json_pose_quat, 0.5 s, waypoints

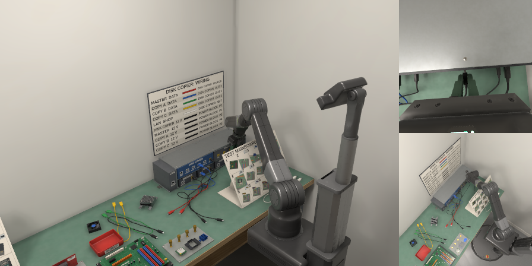R 702 -325 106, 34 0 -94, 0 -100 0, 10. Base. Camera -664 1061 1189, 69 -57 -44, -65 -76 -4
{"arm": {"position": [0.702, -0.325, 0.106], "rotation": [0.002, 0.985, 0.001, 0.173], "gripper": 0.010}, "base": [0.000, 0.000, 0.000]}

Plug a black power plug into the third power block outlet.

{"arm": {"position": [0.716, -0.323, 0.108], "rotation": [-0.001, 0.985, -0.003, 0.174], "gripper": 0.000}}
